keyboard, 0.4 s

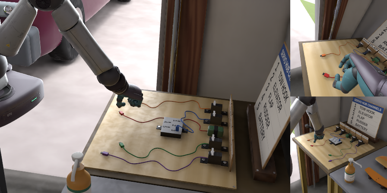R -35 780 1333, -13 96 26, 86 -3 51, 11, tips 17 28 107, 18 66 107, 6 44 74, -10 40 66, -22 39 60. Camera 833, 2 48 88, 100 -4 0

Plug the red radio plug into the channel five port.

> a17 f23 w8 i6 j5
